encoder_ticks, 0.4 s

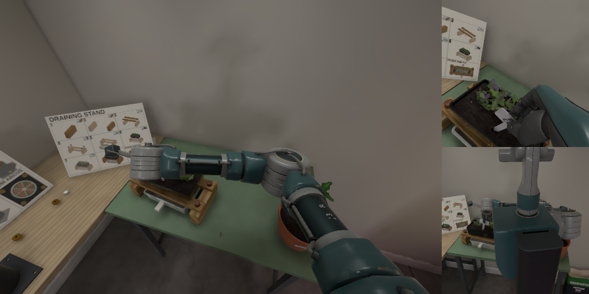R joints 73 4 -83 97 30 -95 105, 534 179 226, 14 21 -97, 96 -25 8, 0, tips 15 40 124, 21 52 125, 4 51 124, -12 47 121, -28 49 109. Torso joints 768. Base. Head -3 43. Camera 137 -5 695, 73 -4 -68, -5 -100 0
2877,2093,1099,3150,2385,970,3243,0,15,40,124,21,52,125,4,51,124,-12,47,121,-28,49,109,768,0,0,2048,2015,2537

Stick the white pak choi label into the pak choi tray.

2879,2092,1102,3150,2388,967,3241,0,15,56,117,20,41,120,4,49,123,-12,44,119,-28,49,109,768,0,0,2048,2017,2537
